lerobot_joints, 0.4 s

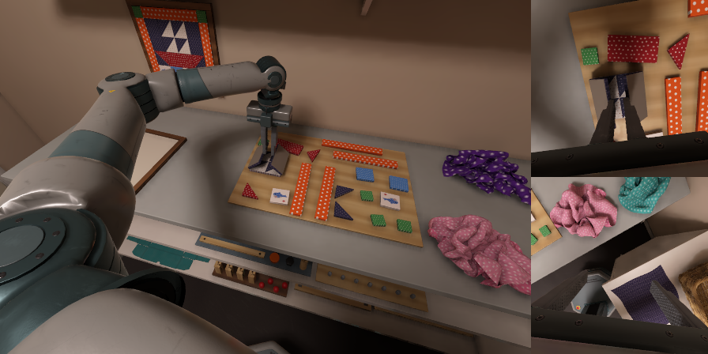R joints 104 68 -80 123 -72 106 -102, 451 -366 274, 0 0 -100, -32 -95 0, 128. L joints 79 53 -80 93 83 -91 57, 634 375 72, 0 0 -100, 31 -95 0, 17. Torso joints 662. Base. Head 34 47. Camera 119 43 587, 57 38 -73, 56 -83 0
{"right_j1.pos": 104.2, "right_j2.pos": 67.7, "right_j3.pos": -79.6, "right_j4.pos": 123.4, "right_j5.pos": -72.2, "right_j6.pos": 106.1, "right_j7.pos": -102.4, "right_grip.pos": 100, "left_j1.pos": 79.1, "left_j2.pos": 53.1, "left_j3.pos": -80.5, "left_j4.pos": 92.5, "left_j5.pos": 83.5, "left_j6.pos": -90.8, "left_j7.pos": 56.9, "left_grip.pos": 14, "t1.pos": 661.8, "forward.pos": 0.0, "left.pos": 0.0, "turn_left.pos": 0.0, "pan.pos": 33.9, "tilt.pos": 46.6}

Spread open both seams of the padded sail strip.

{"right_j1.pos": 104.2, "right_j2.pos": 67.7, "right_j3.pos": -79.6, "right_j4.pos": 123.3, "right_j5.pos": -72.1, "right_j6.pos": 106.2, "right_j7.pos": -102.3, "right_grip.pos": 100, "left_j1.pos": 79.4, "left_j2.pos": 53.1, "left_j3.pos": -80.3, "left_j4.pos": 92.9, "left_j5.pos": 83.7, "left_j6.pos": -91.4, "left_j7.pos": 57.1, "left_grip.pos": 16, "t1.pos": 661.1, "forward.pos": 0.0, "left.pos": 0.0, "turn_left.pos": 0.0, "pan.pos": 33.9, "tilt.pos": 46.6}
